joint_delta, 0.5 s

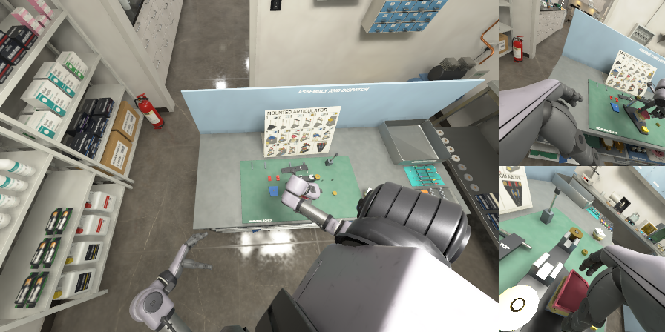R joints -29 11 101 -15 -100 137, 130 -422 91, -2 0 -100, -69 -72 1, 83, tips 15 -2 124, 25 96 125, 5 96 125, -11 40 66, -27 38 60. L joints -14 6 120 60 -90 8, 298 93 244, -50 -67 -55, -86 47 21, 96, tips 15 12 123, 26 -105 124, 5 -106 125, -16 -106 122, -40 -102 103. Torso joints 752. Base. Head -48 66. Camera 200 -44 962, 27 -30 -91, -74 -67 0

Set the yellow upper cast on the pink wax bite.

R482514572511446493501t500500500i500500500m500500500r500500500l500500500 Li500500500m500500500
